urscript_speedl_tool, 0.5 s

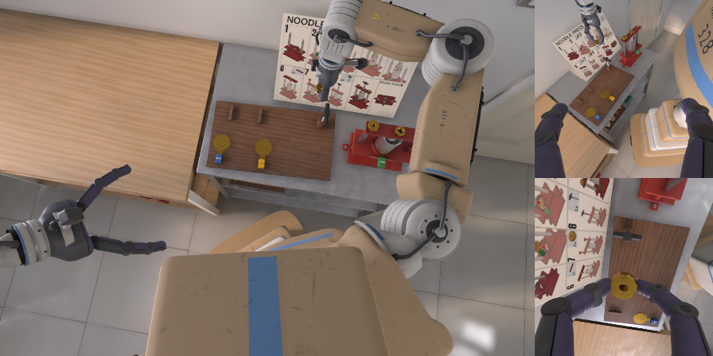R 142 863 417, 0 100 1, -2 1 -100, 22, tips 0 -20 145, 0 19 146. L -222 591 64, 68 64 36, 46 1 -89, 126, tips 0 75 146, 0 -74 147. Base. Camera 1921, 0 98 19, 100 0 0

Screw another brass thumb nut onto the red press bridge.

speedl(in_tool([0.001, 0.000, -0.041, 0.00, 0.00, 0.00]), a=5) # right
rq_move(240) # right
set_thumb([0.000, 0.000, 0.000]) # right
set_index([0.000, 0.000, 0.000]) # right
speedl(in_tool([0.000, 0.000, 0.000, 0.00, 0.00, 0.00]), a=5) # left
rq_move(0) # left
set_thumb([0.000, 0.000, 0.000]) # left
set_index([0.000, 0.000, 0.000]) # left
set_base([0.000, 0.000, 0.000])
